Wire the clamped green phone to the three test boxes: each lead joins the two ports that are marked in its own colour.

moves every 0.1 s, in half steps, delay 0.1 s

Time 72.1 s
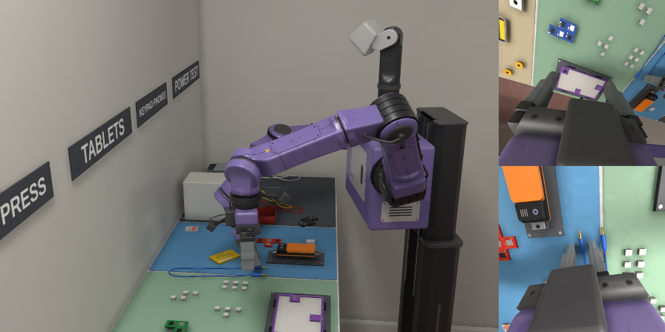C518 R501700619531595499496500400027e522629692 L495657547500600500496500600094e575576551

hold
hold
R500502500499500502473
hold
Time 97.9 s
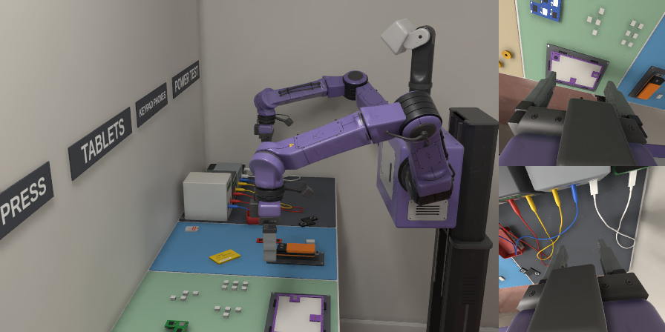C518 R513667775499600500514500599060e597601782 L509656557500600500504500600094e589576555

hold
hold
hold
hold
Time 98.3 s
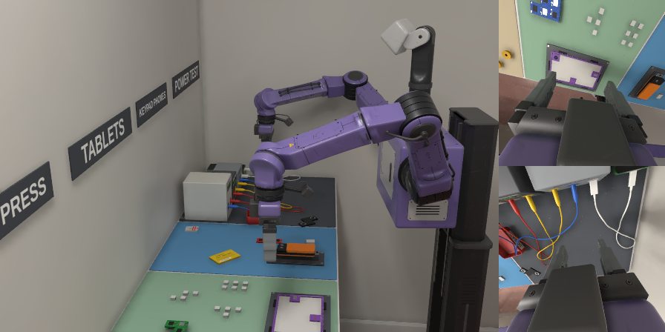C518 R513667775499600500514500599060e597601782 L509656557500600500504500600094e589576555

done
